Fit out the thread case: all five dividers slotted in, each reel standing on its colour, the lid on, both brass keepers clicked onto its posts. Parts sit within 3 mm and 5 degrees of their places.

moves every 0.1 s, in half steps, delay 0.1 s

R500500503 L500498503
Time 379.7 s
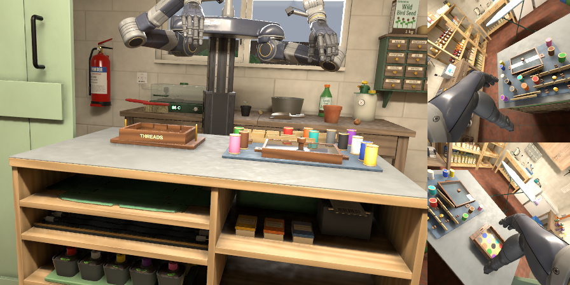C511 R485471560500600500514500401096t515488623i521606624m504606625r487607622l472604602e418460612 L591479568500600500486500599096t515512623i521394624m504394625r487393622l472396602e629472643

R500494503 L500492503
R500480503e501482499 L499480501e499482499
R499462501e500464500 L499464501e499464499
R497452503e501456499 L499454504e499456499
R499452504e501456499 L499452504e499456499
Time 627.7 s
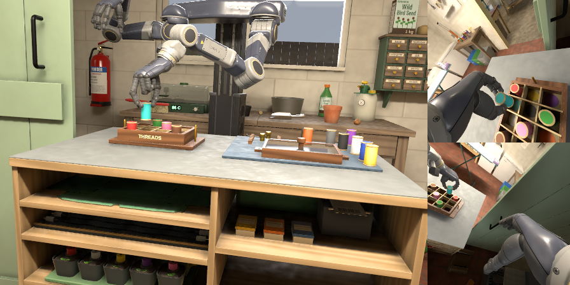C511 R400458604500600500463500407096t515488623i521606624m504606625r487607622l472604602e380449687 L450520516500600500583500555025t515474624i524434626m506434625r490457556l478458551e532494573

hold
hold
hold
L506526500501500501500
L506552500
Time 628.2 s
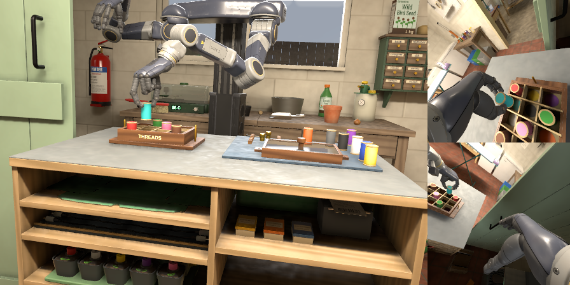C511 R400458604500600500463500407096t515488623i521606624m504606625r487607622l472604602e380449687 L451524515500600500583500555025t515474624i524434626m506434625r490457556l478458551e532495573

L504562501e507514510
L503554503
L504540501
L504524501
L503510503
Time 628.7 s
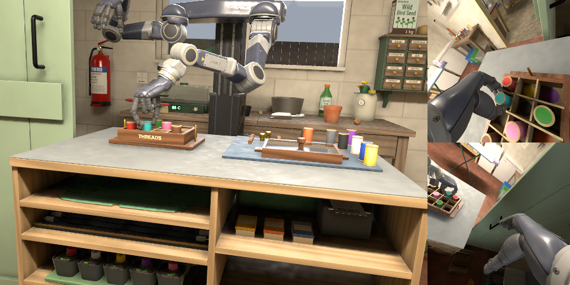C511 R400458604500600500463500407096t515488623i521606624m504606625r487607622l472604602e380449687 L451535515500600500583500555025t515474624i524434626m506434625r490457556l478458551e534498576

L501502501
hold
hold
Lt500491498i500505499m500504499
Lt500497500i500502500m500501500
Lt500501500i500499500m500499500
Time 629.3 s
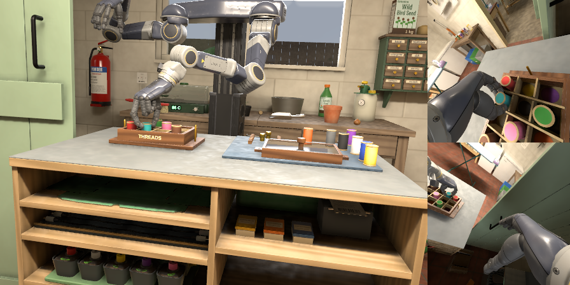C511 R400458604500600500463500407096t515488623i521606624m504606625r487607622l472604602e380449687 L451536515500600500583500555025t514474624i524434626m506434625r490457556l478458551e534498576

Lt500502500i499498500m500498500
Lt500503500i500496500m500497500
Lt500504500i500496500m500496500
Lt501504500i500495500m500494500r500502504l500501504
L504498501r500501503l500501503
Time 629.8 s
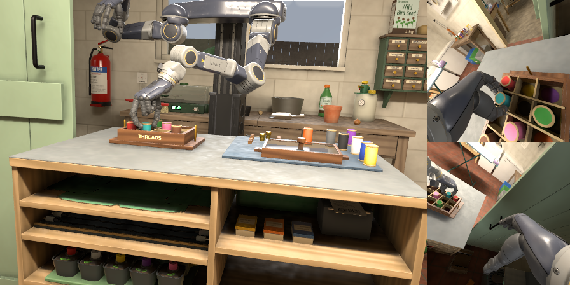C511 R400458604500600500463500407096t515488623i521606624m504606625r487607622l472604602e380449687 L451536515500600500583500555034t514479625i524429626m506430626r490457556l478458551e534498576

Lr500502507l501502505
Lr500501504l500500503
L503494503r500500504l500500503
L504468501r500500502l500500502
L510440501i500499500r500500502
